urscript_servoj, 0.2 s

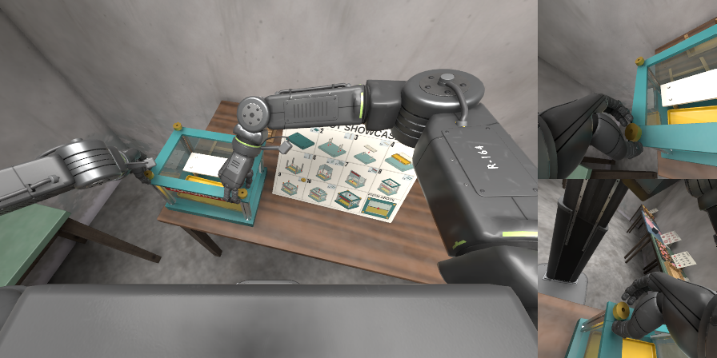R joints 88 13 -103 94 124 -64 -76, 362 70 213, 0 0 -100, -82 57 0, 35, tips 13 16 105, 20 63 105, 6 63 105, -8 33 55, -18 33 50. L joints 59 85 -76 136 38 -73 84, 417 332 213, 0 0 -100, -92 -39 0, 34, tips 13 -16 105, 20 -63 105, 5 -63 106, -8 -34 56, -18 -33 50. Torso joints 792. Base. Head 0 58. Camera 122 2 667, 52 0 -85, 0 -100 0
servoj([1.5425, 0.2320, -1.7917, 1.6478, 2.1640, -1.1122, -1.3340]) # right
rq_move(145) # right
set_thumb([0.013, 0.016, 0.105]) # right
set_index([0.020, 0.063, 0.105]) # right
set_middle([0.006, 0.063, 0.105]) # right
set_ring([-0.008, 0.033, 0.055]) # right
set_little([-0.018, 0.033, 0.050]) # right
servoj([1.0261, 1.4758, -1.3344, 2.3734, 0.6553, -1.2759, 1.4736]) # left
rq_move(147) # left
set_thumb([0.013, -0.016, 0.105]) # left
set_index([0.020, -0.063, 0.105]) # left
set_middle([0.005, -0.063, 0.106]) # left
set_ring([-0.008, -0.034, 0.056]) # left
set_little([-0.018, -0.033, 0.050]) # left
set_torso([0.792])
set_base([0.000, 0.000, 0.0000])
set_head([0.0002, 1.0184])

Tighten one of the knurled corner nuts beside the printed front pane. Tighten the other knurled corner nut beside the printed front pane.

servoj([1.5402, 0.2313, -1.7935, 1.6471, 2.1611, -1.1098, -1.3339]) # right
rq_move(146) # right
set_thumb([0.013, 0.015, 0.104]) # right
set_index([0.020, 0.062, 0.105]) # right
set_little([-0.017, 0.033, 0.049]) # right
servoj([1.0263, 1.4764, -1.3342, 2.3741, 0.6562, -1.2760, 1.4732]) # left
rq_move(146) # left
set_index([0.020, -0.062, 0.106]) # left
set_base([0.000, 0.000, -0.0001])
